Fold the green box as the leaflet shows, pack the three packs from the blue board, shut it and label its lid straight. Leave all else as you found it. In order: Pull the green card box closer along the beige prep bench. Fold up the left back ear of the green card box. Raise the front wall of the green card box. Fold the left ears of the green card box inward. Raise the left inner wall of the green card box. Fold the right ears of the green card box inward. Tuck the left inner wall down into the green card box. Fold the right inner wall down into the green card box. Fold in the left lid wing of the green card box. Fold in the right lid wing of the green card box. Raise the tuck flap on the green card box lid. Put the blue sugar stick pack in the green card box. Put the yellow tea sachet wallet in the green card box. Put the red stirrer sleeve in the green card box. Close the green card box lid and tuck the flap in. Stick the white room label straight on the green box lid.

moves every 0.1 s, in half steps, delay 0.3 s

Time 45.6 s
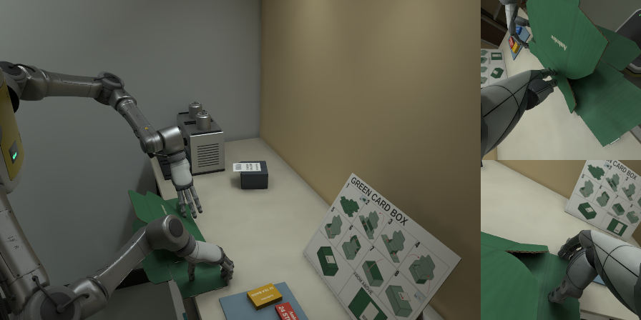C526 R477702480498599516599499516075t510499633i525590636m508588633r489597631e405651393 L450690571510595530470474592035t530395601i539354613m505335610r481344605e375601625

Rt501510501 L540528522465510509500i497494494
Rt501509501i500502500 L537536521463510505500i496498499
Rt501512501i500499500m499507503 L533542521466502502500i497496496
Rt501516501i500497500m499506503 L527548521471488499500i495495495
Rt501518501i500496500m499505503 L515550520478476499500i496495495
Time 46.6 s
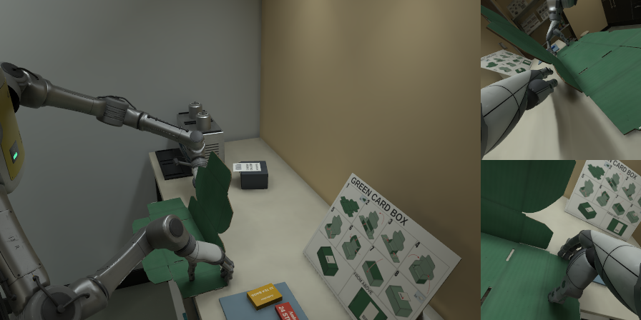C526 R477702480498599516599499515075t510498633i525591636m508588633r489597631e405651393 L463707580506598479461522589039t530395601i529345605m505335610r481344605e378621612

Rt501510501i500501500
Rt501514501i500499500
Rt501518501i500496500m499505503
Rt501519501i500496500
Rt501517501i500498500
Rt501514501i500501500m499506503 L503500497
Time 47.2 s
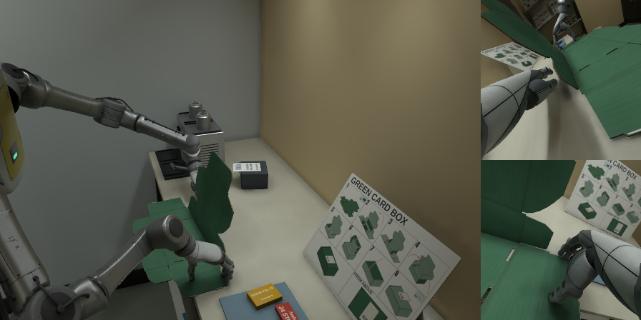C526 R477702480498599516599499515077t510498633i525593636m508588633r489597631e405651393 L462709581506597478454523586039t530395601i529345604m505335610r481344605e376622613

Rt501512501i500503500
Rt501511501i500503500m498507503
Rt501510501i500503500
Rt501510501i500501500
R502502499500500500500t501514501i500499500
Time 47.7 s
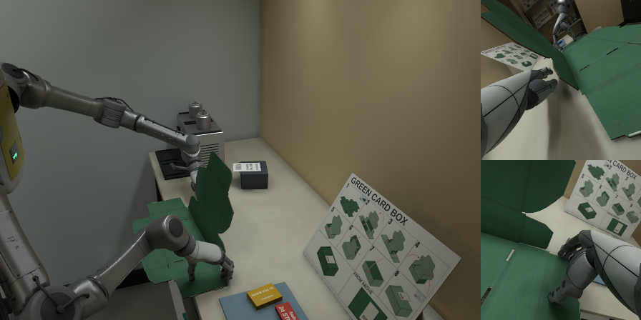C526 R477702480498599516599499515077t510498633i525593636m508588633r489597631e405651393 L462709580506597478455522586039t530395601i529345604m505335610r481344605e376622613

Rt501514501i500498500
R502504499t500508500m499505502 L499500498
Rt499503500m500504501
Rt499503500
Rt499502500
Rt499501500
